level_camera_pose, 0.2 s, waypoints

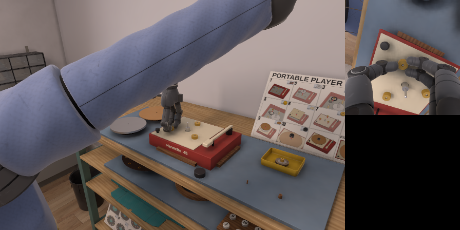R -20 434 895, -1 100 0, 34 0 94, 16, tips 0 -21 159, 15 18 161, -15 17 161. Base. Camera 506, -1 39 92, 100 3 0
R495608474499600500534500594016t500500500i500500500m500500500 B500500500

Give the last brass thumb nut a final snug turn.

R495609474499600499535501594026t500494500i500507500m500507500 B500501500
